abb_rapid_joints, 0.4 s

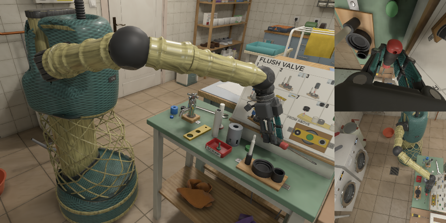R joints 110 19 58 74 94 63 -97, 988 -83 104, 39 -10 -92, 47 88 10, 32. Torso joints 516. Camera 880 -894 587, -33 81 -48, 92 40 3
MoveAbsJ [110.2,19.3,58.3,73.5,93.5,62.9,-96.9], vmax, fine, tool0;
g_MoveTo 32.1;
Set_torso [516.4];

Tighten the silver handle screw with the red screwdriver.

MoveAbsJ [116.7,24.5,61.8,86.2,93.7,58.6,-69.1], vmax, fine, tool0;
g_MoveTo 0.0;
